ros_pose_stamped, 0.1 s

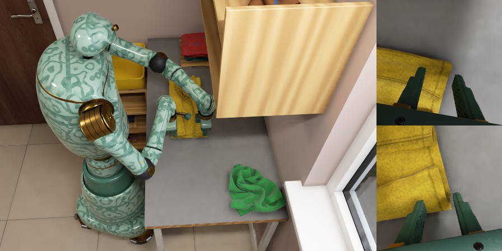R 361 -36 844, 17 5 -98, -17 -98 -8, 39. L 500 -57 846, 2 9 -100, -17 -98 -10, 40. Base. Camera 190 -1064 2193, 14 61 -78, 97 -22 0
right_pose: {position: {x: 0.3607, y: -0.0355, z: 0.8438}, orientation: {x: -0.992, y: 0.087, z: -0.083, w: 0.034}}
right_gripper: {position: 0.0395}
left_pose: {position: {x: 0.4998, y: -0.0566, z: 0.8456}, orientation: {x: -0.995, y: 0.086, z: -0.004, w: 0.048}}
left_gripper: {position: 0.0396}
base: {forward: 0.0000, left: 0.0000, turn_left: 0.000}

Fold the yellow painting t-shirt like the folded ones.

right_pose: {position: {x: 0.3601, y: -0.0354, z: 0.8244}, orientation: {x: -0.992, y: 0.087, z: -0.085, w: 0.035}}
left_pose: {position: {x: 0.5002, y: -0.0566, z: 0.8251}, orientation: {x: -0.995, y: 0.086, z: -0.006, w: 0.047}}
base: {forward: 0.0000, left: -0.0001, turn_left: 0.000}
